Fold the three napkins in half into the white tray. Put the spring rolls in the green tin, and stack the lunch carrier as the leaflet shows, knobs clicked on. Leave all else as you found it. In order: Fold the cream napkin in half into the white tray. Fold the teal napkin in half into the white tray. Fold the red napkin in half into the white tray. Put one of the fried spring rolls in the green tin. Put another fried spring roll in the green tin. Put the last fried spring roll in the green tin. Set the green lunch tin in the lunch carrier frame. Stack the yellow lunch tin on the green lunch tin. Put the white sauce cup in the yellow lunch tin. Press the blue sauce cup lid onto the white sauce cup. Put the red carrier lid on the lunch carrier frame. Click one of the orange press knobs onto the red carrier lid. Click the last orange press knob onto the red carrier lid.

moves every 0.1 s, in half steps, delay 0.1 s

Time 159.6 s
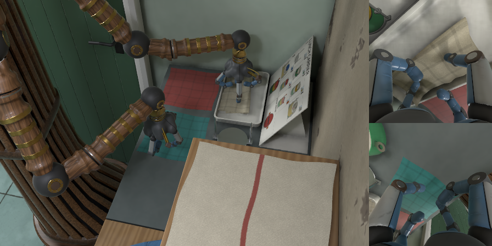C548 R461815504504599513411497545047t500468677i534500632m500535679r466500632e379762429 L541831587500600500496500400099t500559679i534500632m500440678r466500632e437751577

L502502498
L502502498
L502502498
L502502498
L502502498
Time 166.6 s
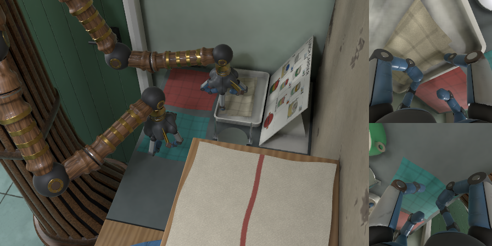C548 R461815504504599513411497545047t500468677i534500632m500535679r466500632e379762429 L525827574505598518483518403094t500559679i534500632m504446678r466500632e417762573

L510500497499528504500m496495501
L504506499499518504500
L502510500
L500508500
L498506500
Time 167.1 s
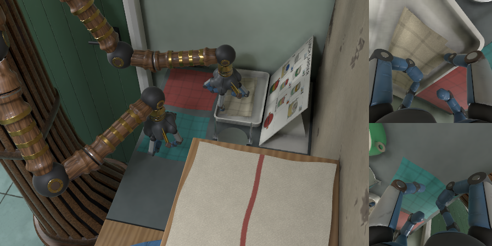C548 R461815504504599513411497545047t500468677i534500632m500535679r466500632e379762429 L527829574504599517466517407099t500559679i534500632m500441679r466500632e420761573

hold
Lt500502501
hold
Lt500503502
Lt500504502
L500502500t500505502
L502504500t500506501
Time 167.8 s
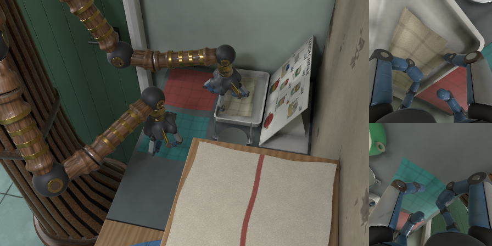C548 R461815504504599513411497545047t500468677i534500632m500535679r466500632e379762429 L527829573504599516467516407098t500559679i534500632m500441679r466500632e420761573

L504504499t500506500
L504504497t500506499
L504504497t500504498
L504502497t500502498
L502502500t500499499
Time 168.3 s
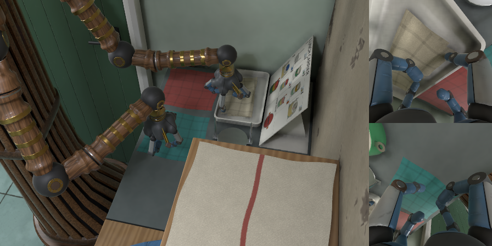C548 R461815504504599513411497545047t500468677i534500632m500535679r466500632e379762429 L528829573504599516466516407102t500562678i534500632m500441679r466500632e421760573

L502500500t500495501
L502500500t500493502
L502500500t500492503
L504500499t500494503
L504502499t500499503
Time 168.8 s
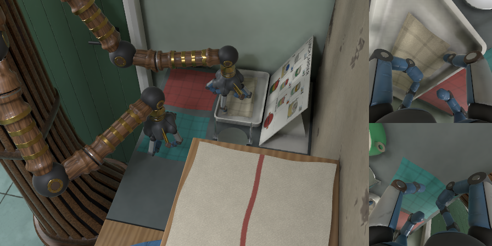C548 R461815504504599513411497545047t500468677i534500632m500535679r466500632e379762429 L529829572504599516466516407096t500556679i534500632m500441679r466500632e422759572

L504502499t500506501
L504502499t500513499
Lt500513497
Lt500511496
Lt500510496
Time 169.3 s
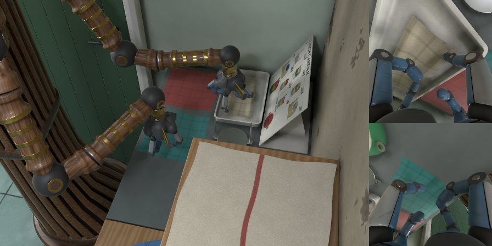C548 R461815504504599513411497545047t500468677i534500632m500535679r466500632e379762429 L531829572504599516467516407100t500561679i534500632m500441679r466500632e424758572

Lt500504498
Lt500496502
Lt500491504
Lt500490504
L502502502t500490504
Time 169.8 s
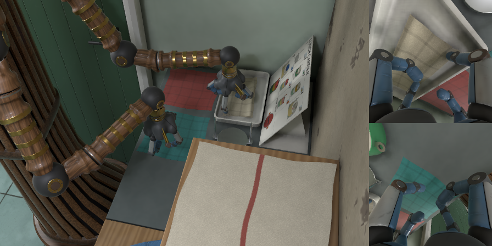C548 R461815504504599513411497545047t500468677i534500632m500535679r466500632e379762429 L530829572504599516467517407103t500564678i534500632m500441679r466500632e424758572

Lt500488502
L503504504t500492501
L504504503t500499499
Lt500509497
L504502501t500508495
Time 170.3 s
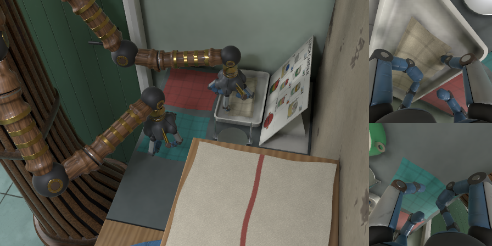C548 R461815504504599514411497545047t500468677i534500632m500535679r466500632e379762429 L532829571504599516466516407090t500550680i534500632m500441679r466500632e425758572

L504500499t500508495
L502496500502500498500t500512497
L500486500t500505502
L498476500t500500504
L496464501t500495503
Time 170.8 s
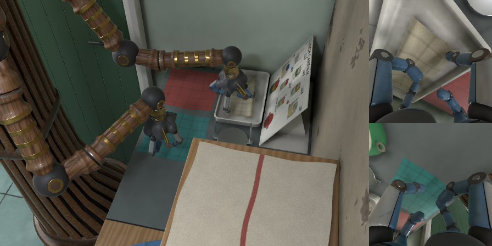C548 R461815504504599513411497545047t500468677i534500632m500535679r466500632e379762429 L533828571505598517467517407105t500565675i534500632m500441679r466500632e425758572

L496466503
hold
hold
hold
L498498500
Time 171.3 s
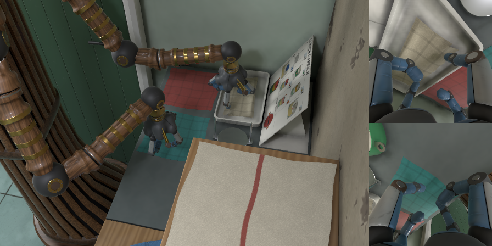C548 R461815504504599513411497545047t500468677i534500632m500535679r466500632e379762429 L532823572505598517467517407100t500560678i534500632m500441679r466500632e425758571

L494494501500498500500
L488488502498494500500
L482480502496488499500
R498500500 L476474503496484499500
L470472504496482499500
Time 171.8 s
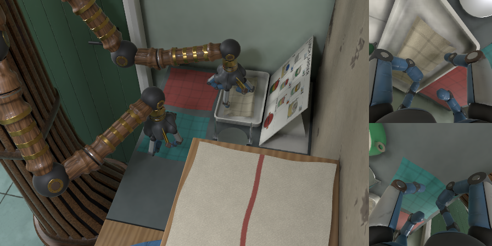C548 R461815504504599513411497545047t500468677i534500632m500535679r466500632e379762429 L531820572504599515471516406100t500560678i534500632m500441679r466500632e424758572

R498500500 L468470502494480499500
L464472503494476499500
R498502500 L460478501494474499500
L457486498494472501500
L457492496494470501500
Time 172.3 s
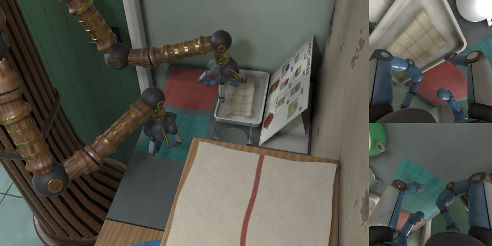C548 R461816504504599513411497545047t500468677i534500632m500535679r466500632e379762429 L521813572504599511492511401100t500560678i534500632m500441679r466500632e416762573

R498500502 L455496492492468501500
R498502502 L454496488492466501500
R498502500500502500500 L452496484494464503500
L451498482494464503500
R498500500 L451498480494466501500
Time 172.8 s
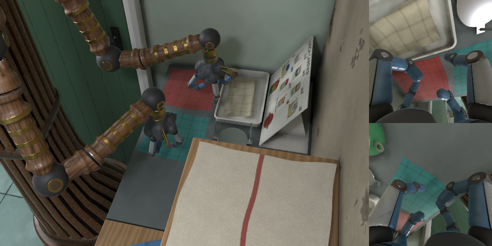C548 R461816504504599513411497545047t500468677i534500632m500535679r466500632e379762429 L509811569501600505524505403100t500560678i534500632m500440679r466500632e407766574

R498502500498500500500 L453496478494466501500
R498502502 L450498476492464503500
R498502502 L450500476492464503500
R498504500498502500500 L453500478494466501500
R498504500 L453500480494468503500
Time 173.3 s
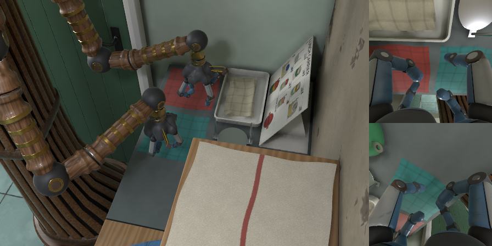C548 R461817504503599513411497545047t500468677i534500632m500535679r466500632e379762430 L496811562500600499555500417100t500560678i534500632m500440679r466500632e397769578

R498504500 L455504482494470503500
R498506500 L457510483494472503500
R498508500498502500500 L460520485494472503500
R498508500 L464526485494474503500
R498508500 L466528486495478505500
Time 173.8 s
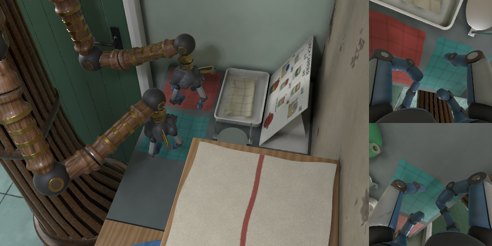C548 R461819504503599511412497547047t500468677i534500632m500535679r466500632e379763430 L484814557499600495577497436100t500560678i534500632m500440679r466500632e386771583

R500508500498502500500e499504508 L470526490495482505500
R498508500e499504510 L477522491494486503500
R498506500e499502506 L479518493496488503500
R498502500 L485510496498492500500
R498500500 L492504499
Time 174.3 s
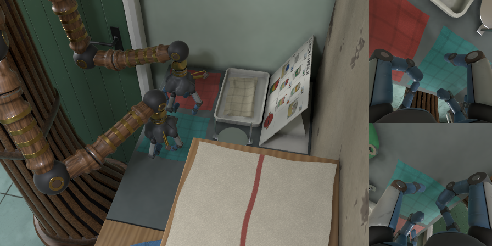C548 R461821504503599510412497548047t500468677i534500632m500535679r466500632e379763432 L477821554497599490587498451100t500560678i534500632m500440679r466500632e380772588

hold
hold
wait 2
Lt500486500m500510501
Lt500487502m500507502
Lt500487502m500507502
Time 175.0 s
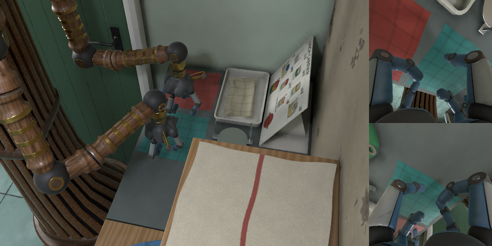C548 R461822504503599510412498548047t500468677i534500632m500535679r466500632e379763432 L476821554498599490588497452095t500557679i534500632m500442679r466500632e379772589

Lt500485500m500509501
Lm500510500
Lm500511499
Lm500512498
hold
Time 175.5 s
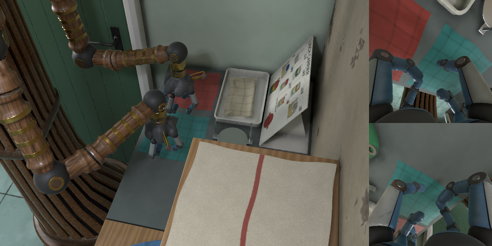C548 R461821504503599510412498548047t500468677i534500632m500535679r466500632e379763432 L476821554498599490588497452059t500535679i534500632m500456681r466500632e379772589

hold
L507494505502504500500t500498499
L513488510502508500500t500498498
L520484514504512499500t500498498
L524480517506516497500
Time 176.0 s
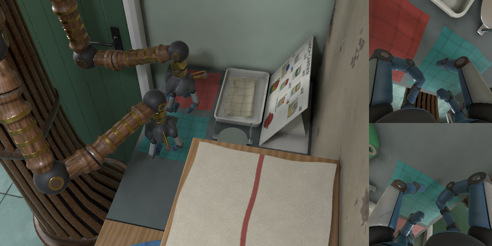C548 R461821504503599510412498548047t500468677i534500632m500535679r466500632e379763432 L478820555497600491586498449049t500533678i534500632m500465679r466500632e381772588

L529476518506518497500t500499500
L531474522508520497500
L538474525508524497500
L540476529508526497500
L543482533506528497500
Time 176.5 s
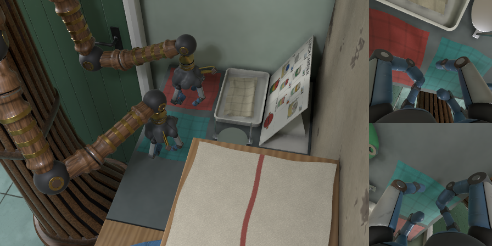C548 R461821504503599510412498548047t500468677i534500632m500535679r466500632e379763432 L487814560498600497575499434047t500532677i534500632m500465679r466500632e389771582

L545486536504530497500
L545492538502532498500
L548498540502532498500
L548500544502534498500
L549502548502534498500
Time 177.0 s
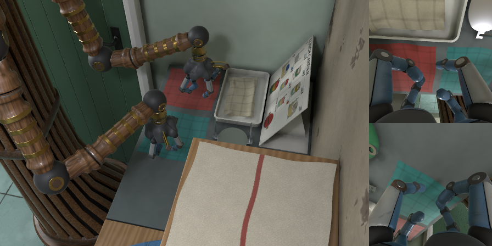C548 R461821504503599510412498548047t500468677i534500632m500535679r466500632e379763432 L500811570499600500552500415047t500532677i534500632m500465679r466500632e400768578

L551504548500534498500
L551504548500534498500
L549504548502534498500
L544506547502534500500
L542508543502532498500
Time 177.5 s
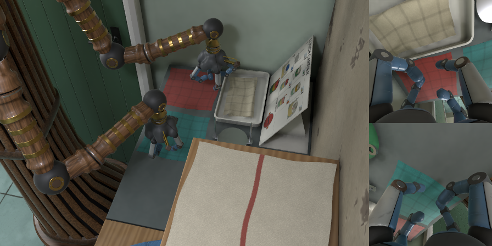C548 R461822504503599510412498548047t500468677i534500632m500535679r466500632e379763432 L514813584500600500521500402047t500532677i534500632m500465679r466500632e413764577

L540508541500530498500
L535508536500530498500
L532510532500528498500
L528518529500524498500
L523526525498520498500
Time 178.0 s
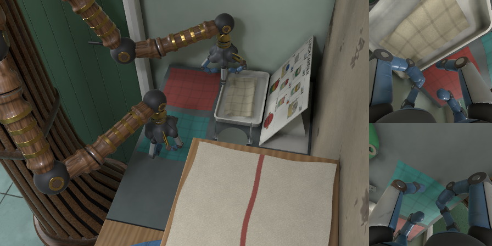C548 R461821504503599510412498548047t500468677i534500632m500535679r466500632e378763432 L526816594499600500492500400047t500532677i534500632m500465679r466500632e423760579

L518532518498518498500
L514534514498516498500
L512530513498512498500
L507524509498510498500
L503524506
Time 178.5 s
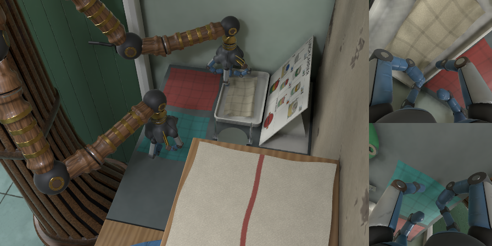C548 R461821504503599510412498548047t500468677i534500632m500535679r466500632e378763432 L531825600499600497475497403047t500532677i534500632m500465679r466500632e429757582

L498526502
L498520500
L498512500
L498504500
L496502499
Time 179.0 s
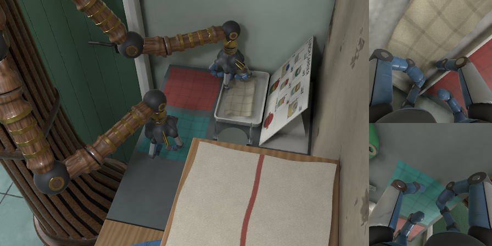C548 R461821504503599510412498548047t500468677i534500632m500535679r466500632e378763432 L532831600499600497473497404046t500532677i534500632m500466679r466500632e430756583

Lm500499501
hold
Lm499498502
Lm499497502
L500502498
L502502500m500496502
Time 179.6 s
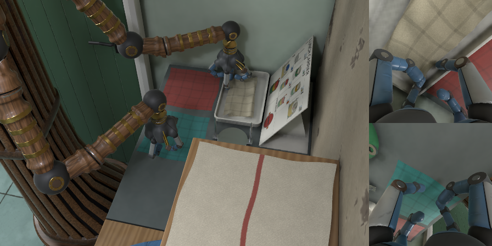C548 R461821504503599510412498548047t500468677i534500632m500535679r466500632e379763432 L532831600500600497473497404046t500532677i534500632m500466679r466500632e429757583

L502502500
L502502500m503495501
L504502499m505494501
L504502499m506494501
L504500499498500500500m506494502
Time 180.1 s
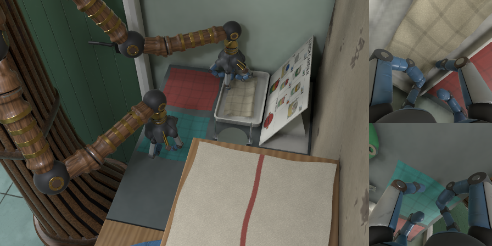C548 R461821504503599510412498548047t500468677i534500632m500535679r466500632e379763432 L533831600499600497473497404047t500532677i534500632m500465678r466500632e431756583

L504500499
L504502499m501496503
L504502497m498498503
L504502497m495500502
Lm494501501
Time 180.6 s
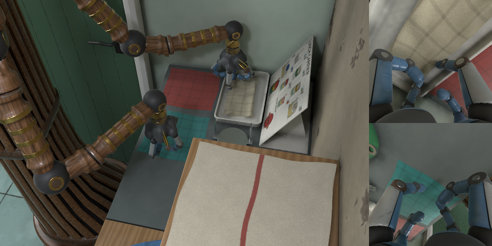C548 R461821504503599510412498548047t500468677i534500632m500535679r466500632e379763432 L535831600499600497473497404048t500532677i534500632m501464680r466500632e432755583

L502504500m495501500
L502504500m497501499
L502504498m500500499
L502502498m504499499
L502500498m508497500
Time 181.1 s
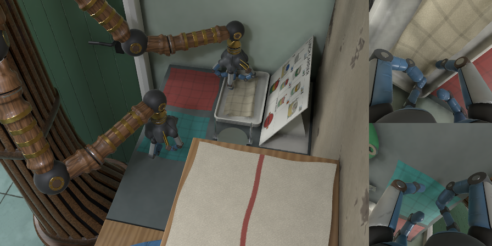C548 R461821504503599510412498548047t500468677i534500632m500535679r466500632e379763432 L536831600499600497473497404045t500532677i534500632m496467678r466500632e434754583

L504498497m510495501
L502492500m508495502
L498482500m500498501
L496468497m495501500
L495462495m494502500
